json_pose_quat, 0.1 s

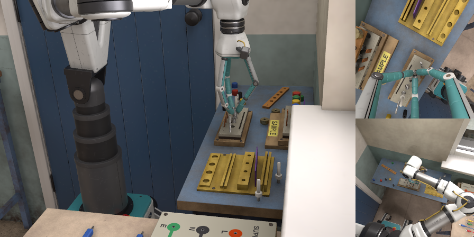R 500 -172 88, 0 -1 -100, -100 3 0, 8, tips 0 -10 199, 10 5 200, -9 6 200. Base. Camera 668 -1287 569, -25 88 -41, 97 25 -7
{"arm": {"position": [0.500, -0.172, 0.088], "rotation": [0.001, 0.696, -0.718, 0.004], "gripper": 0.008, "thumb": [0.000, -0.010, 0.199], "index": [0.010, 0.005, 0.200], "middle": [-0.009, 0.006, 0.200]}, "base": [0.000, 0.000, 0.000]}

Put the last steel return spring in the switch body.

{"arm": {"position": [0.492, -0.162, 0.063], "rotation": [0.002, 0.706, -0.708, 0.002], "gripper": 0.000, "thumb": [0.000, 0.001, 0.196], "index": [-0.003, -0.004, 0.195], "middle": [0.005, -0.003, 0.195]}}
